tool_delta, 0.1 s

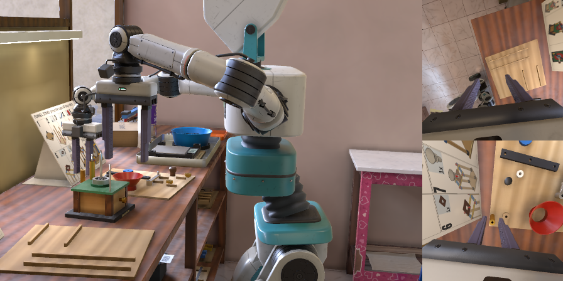R -424 509 2022, 0 100 0, 95 0 -30, 35. L -183 300 1344, 0 100 0, -97 0 25, 75. Base. Camera 573, 1 19 98, 100 -3 0

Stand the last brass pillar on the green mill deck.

R500500511500500500500 B500500500
